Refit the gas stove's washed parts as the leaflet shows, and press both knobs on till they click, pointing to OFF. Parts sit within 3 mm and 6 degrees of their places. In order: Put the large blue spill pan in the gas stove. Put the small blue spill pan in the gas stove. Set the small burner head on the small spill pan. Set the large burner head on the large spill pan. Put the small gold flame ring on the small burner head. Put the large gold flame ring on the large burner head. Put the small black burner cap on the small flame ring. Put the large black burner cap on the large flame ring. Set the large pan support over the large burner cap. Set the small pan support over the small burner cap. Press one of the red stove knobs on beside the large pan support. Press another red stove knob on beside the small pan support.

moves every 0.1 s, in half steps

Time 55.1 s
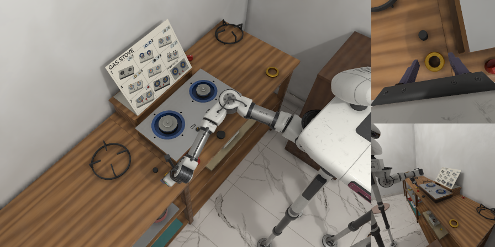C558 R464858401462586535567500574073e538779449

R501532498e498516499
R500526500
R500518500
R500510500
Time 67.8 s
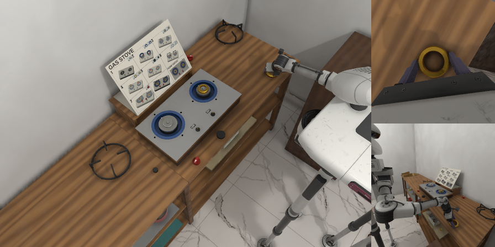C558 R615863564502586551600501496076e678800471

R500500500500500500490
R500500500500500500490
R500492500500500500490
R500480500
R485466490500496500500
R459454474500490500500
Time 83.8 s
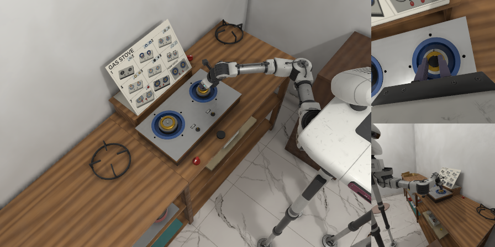C558 R510833518461585535567500574025e624787496

R500508500
R500510500
R500510500
R498512499
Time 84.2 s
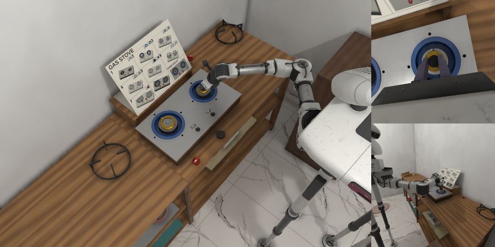C558 R510835518461585535567500574025e624788496

R500510500
R500508500
hold
hold
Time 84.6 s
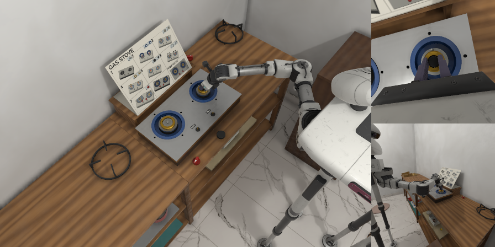C558 R510836518461585535567500574025e624789496

hold
hold
hold
R500500500500500500500
hold
hold
hold
R500500500500500500525
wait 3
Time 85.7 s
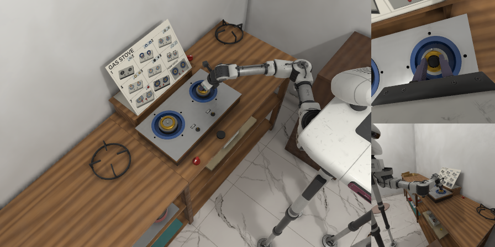C558 R510836518461585535567500574030e624789496

hold
hold
R500496500
R500486500498500499500
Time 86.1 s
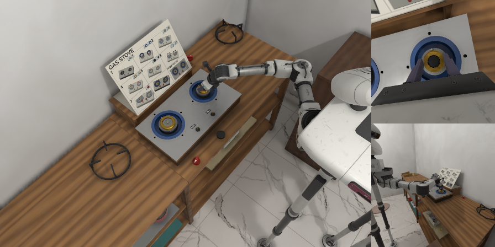C558 R511836518461585535567500574050e624789496

R503474490
R513464465498498499500
R525466435498494496500
R535484407495492493500
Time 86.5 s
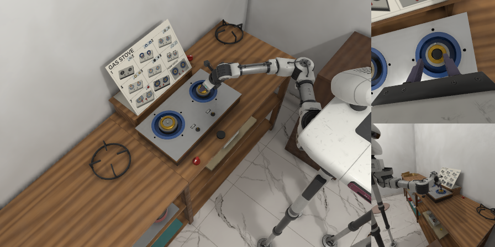C558 R513829511462586533566500575050e626785496

R541504389495490493500e521490496
R545514382495490493500e525492497
R546520383494492492500e514500499
R543528383494492492500e503506500
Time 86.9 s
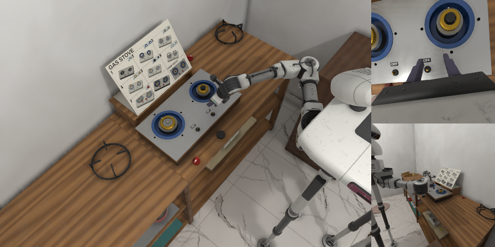C558 R522831486464589528560500580050e630784495

R542540388494490492500e497512500
R539552398495490493500e493520502
R534556411494492495500
R526560431
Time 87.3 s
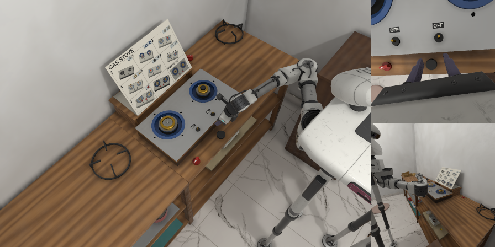C558 R531842464466591522555500583050e630788495

R517552454497496497500
R510538475
R506522487
hold
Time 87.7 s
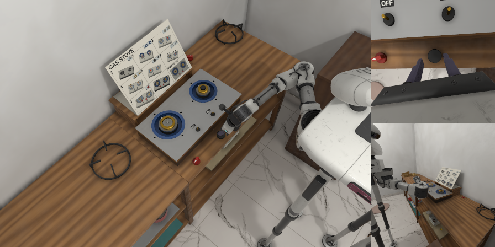C558 R533850457467592521554500584050e628793495

hold
hold
hold
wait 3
R497504503501500498514
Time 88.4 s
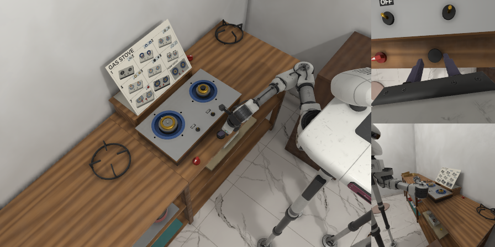C558 R533850457467592521554500584050e628793495

R496510505
R492518506
R492524506
R492530506
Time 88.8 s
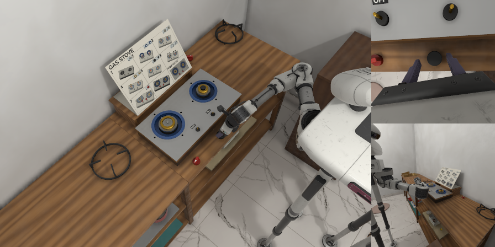C558 R532855459468592521554500584064e627794495

R493532505
R496534505
R499532502
R500524500
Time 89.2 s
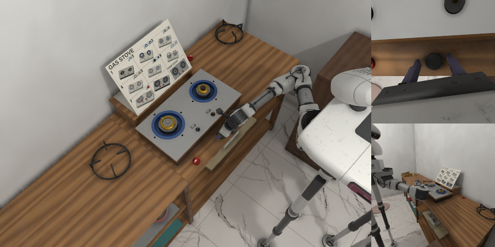C558 R531861460468592521554500584064e626798495

R500516500
R500508500
hold
hold
R500500500500500500460
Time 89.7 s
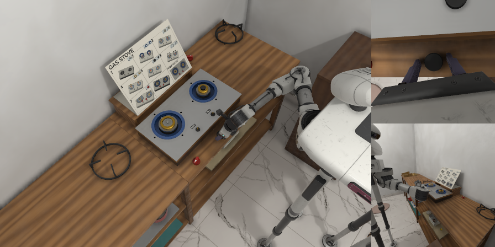C558 R531863460468592521554500584064e626799495

R500500500500500500460
R500500500500500500460
R500500500500500500460
R500500500500500500490
R500500500500500500490
R500498500500500500490
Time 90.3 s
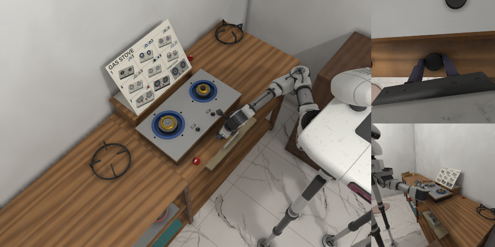C558 R531863460468592521554500584045e626799495

R500486500
R497470497
R484450479500494500500
R467432458500488500500
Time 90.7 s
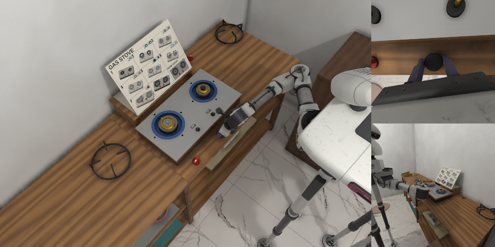C558 R529857458467592520552500585045e624796495

R449422436500482500500
R438420424500478500500
R435424419500476500500
R436432420500476500500
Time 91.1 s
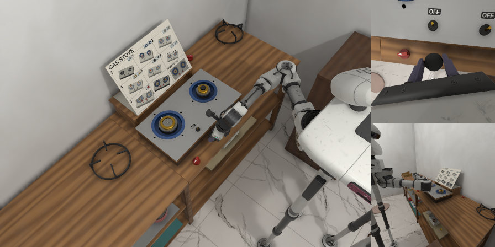C558 R519842445465592516541500591045e604789495

R444446429500478500500
R454460442500482500500e430474482
R468480461500488500500e455482486
R481496476500494503500
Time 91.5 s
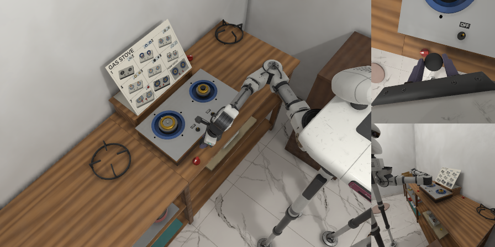C558 R507831429463592511526499597045e588783491

R493504489
hold
hold
hold
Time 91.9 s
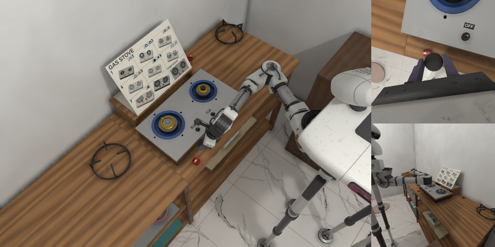C558 R506832428462592510525500597045e587783491

hold
B506498500
B517494500
B530490500
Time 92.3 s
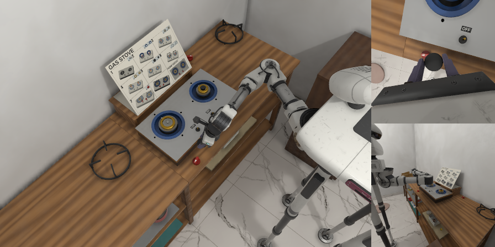C558 R504832432462592510525499597045e586783494

B542486500
B550483500
B556481500
B559480500
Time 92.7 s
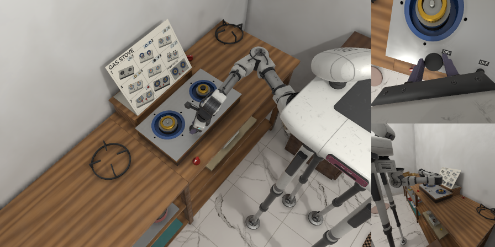C558 R496832450462592510525500597045e577783513

B560480500
B558481500
B553482500
B545484500
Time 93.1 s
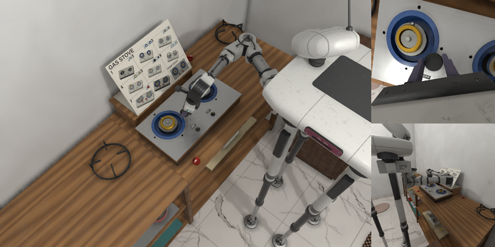C558 R484832477462592510525500597045e566784537

B536488500
B525492500
B513496500
hold
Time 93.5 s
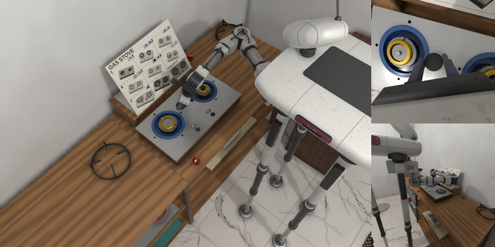C558 R479832486462592510525500597045e561784549

hold
hold
hold
hold
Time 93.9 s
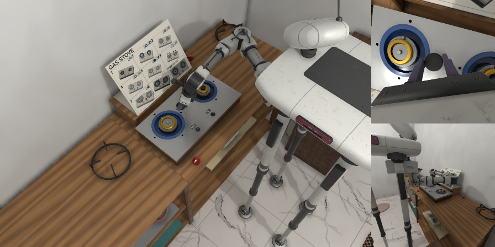C558 R480832486462592510525500597045e561783548

R500498500
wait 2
R498498499
R495494493500498500500
R489488486500496500500
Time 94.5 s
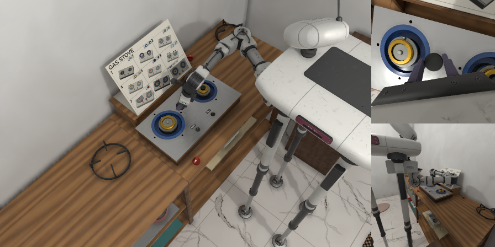C558 R479832486462592510525500597045e560783548

R472484467500490500500
R458484450500484500500
R448490437500482500500
R443496433500480500500
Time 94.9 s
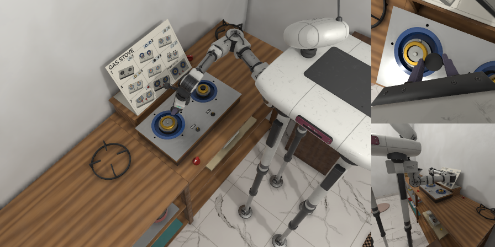C558 R471829475462592506515500599045e549782543

R451504440500482500500
R463510454500486500500e457500473
R479514472
R492514488499496502500
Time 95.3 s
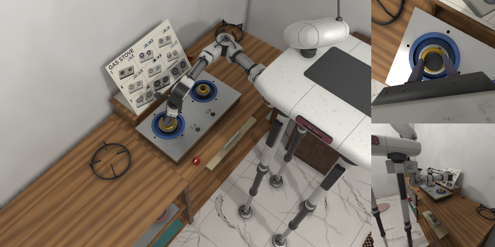C558 R463831465462592502505499600045e539782537

hold
R500502500500500500500
hold
hold
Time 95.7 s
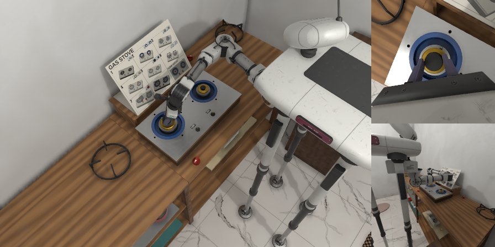C558 R462832465461592502504500600045e538783537

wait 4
R503502500
R503504500
R503506500502500501500
R501506498
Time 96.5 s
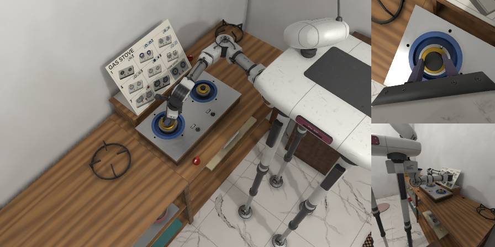C558 R463832465461592502504500600045e539784537

R500506500
R500508500
R502508501
R500508500
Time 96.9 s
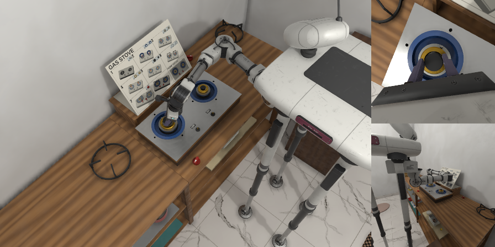C558 R463834465461592503504499600045e539785537

R500508500
R500508500
R500508500
R500506500
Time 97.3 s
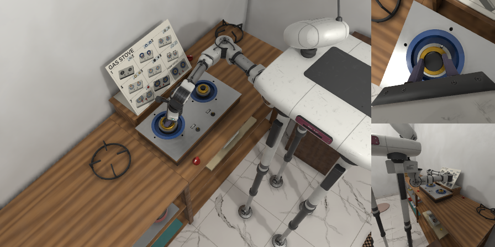C558 R463836465461592503504499600045e539786537

hold
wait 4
R500502500500500500511
hold
hold
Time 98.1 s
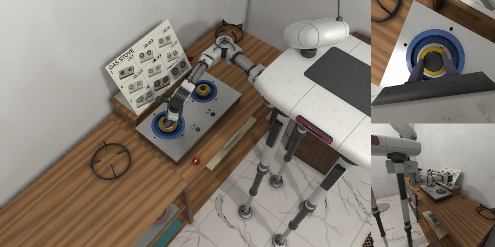C558 R463837465461592502504499600045e539786537

hold
hold
hold
R500494500
R500482500
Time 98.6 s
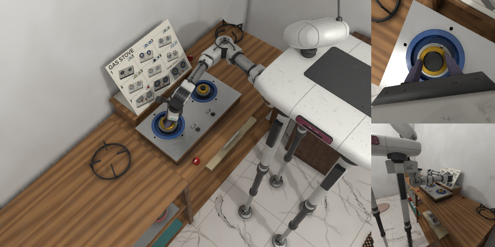C558 R463837465461592502504499600056e539786537

R488468493500496503500
R464458478499492504500
R435464463501486506500
R409482447501482508500e442492450
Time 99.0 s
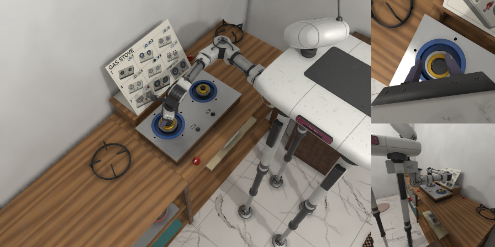C558 R458829462459591500500500600056e534783533

R396502438498478512500e437506441
R392512436498476512500e440514438
R394520434497478510500e444522436
R394526434496478512500e446526433
